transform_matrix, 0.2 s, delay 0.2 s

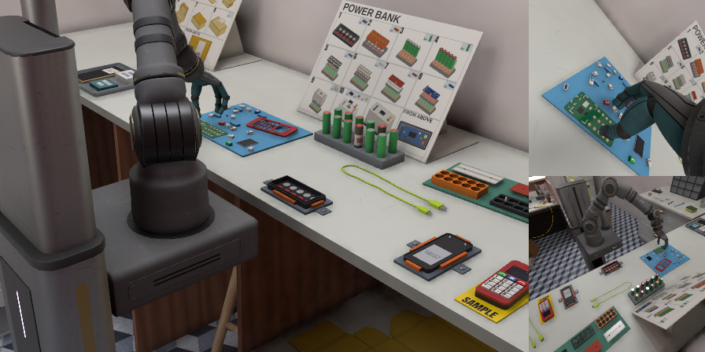R 399 378 52, 0 0 -100, 100 1 0, 44, tips 13 11 105, 18 67 105, 4 68 105. Base. Camera -480 -923 640, 56 70 -44, 78 -63 0
matrix: -0.007 1.000 0.001 0.399 1.000 0.007 0.003 0.378 0.003 0.001 -1.000 0.052; gripper: 0.044; thumb: 0.013 0.011 0.105; index: 0.018 0.067 0.105; middle: 0.004 0.068 0.105
base: 0.000 0.000 0.000

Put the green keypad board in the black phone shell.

matrix: -0.002 1.000 0.002 0.398 1.000 0.002 0.001 0.379 0.001 0.002 -1.000 0.049; gripper: 0.043; middle: 0.003 0.068 0.105
